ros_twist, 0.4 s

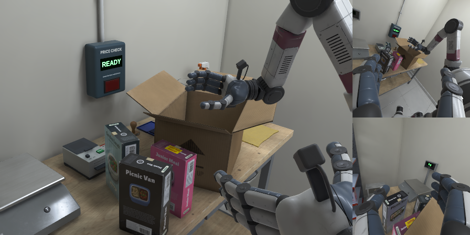R 461 -444 413, 98 21 0, 20 -94 27, 92, tips 0 -58 146, 23 52 147, 0 52 147, -23 52 147. L 458 72 487, -1 -99 -11, -92 -3 40, 126, tips 0 76 145, 23 -74 147, 0 -74 147, -23 -74 147. Camera 651 402 708, -14 -91 -40, -99 13 7

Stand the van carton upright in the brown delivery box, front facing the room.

right_twist: {linear: {x: 0.137, y: 0.083, z: -0.042}, angular: {x: 0.11, y: -0.22, z: -0.63}}
right_gripper: {position: 0.090}
right_thumb: {thumb_x: 0.000, thumb_y: 0.011, thumb_z: 0.000}
right_index: {index_x: 0.000, index_y: 0.002, index_z: 0.001}
right_middle: {middle_x: 0.000, middle_y: 0.002, middle_z: 0.001}
right_ring: {ring_x: 0.000, ring_y: 0.002, ring_z: 0.000}
left_twist: {linear: {x: 0.000, y: 0.000, z: 0.000}, angular: {x: 0.00, y: 0.00, z: 0.00}}
left_gripper: {position: 0.126}
left_thumb: {thumb_x: 0.000, thumb_y: 0.000, thumb_z: 0.000}
left_index: {index_x: 0.000, index_y: 0.000, index_z: 0.000}
left_middle: {middle_x: 0.000, middle_y: 0.000, middle_z: 0.000}
left_ring: {ring_x: 0.000, ring_y: 0.000, ring_z: 0.000}
